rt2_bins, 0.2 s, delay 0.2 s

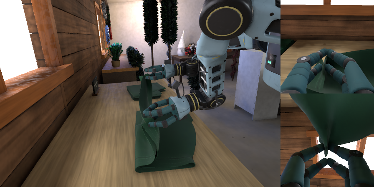R 582 -214 232, 97 22 -7, -22 97 0, 1, tips 18 -10 128, 19 7 128, -19 5 127, -19 -5 127. L 522 103 154, 92 32 -24, 33 -95 0, 0, tips 19 3 132, 19 -6 133, -19 -17 129, -19 1 129. Base. Camera 427 625 412, 21 -93 -31, -98 -20 -6

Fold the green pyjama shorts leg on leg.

0 119 125 114 129 126 128 255 128 128 128 128 128 128 128 128 128 128 128 128 120 125 120 128 126 128 255 128 128 128 128 128 128 128 128 128 128 128 128 128 128 128
